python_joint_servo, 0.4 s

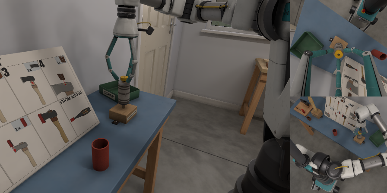R joints 96 54 -82 110 -89 97 153, 483 -189 169, 0 0 -100, 12 99 0, 38, tips 0 -26 199, 22 13 200, -22 13 200. Torso joints 253. Camera 246 391 392, 23 -87 -43, -95 -29 8
arm.servo_j([1.676, 0.947, -1.431, 1.918, -1.546, 1.690, 2.663])
arm.gripper.move(0.038)
arm.move_thumb(0.000, -0.026, 0.199)
arm.move_index(0.022, 0.013, 0.200)
arm.move_middle(-0.022, 0.013, 0.200)
torso.move(0.253)

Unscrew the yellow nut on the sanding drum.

arm.servo_j([1.672, 0.947, -1.426, 1.918, -1.548, 1.692, 2.916])
arm.gripper.move(0.039)
arm.move_middle(-0.022, 0.012, 0.199)
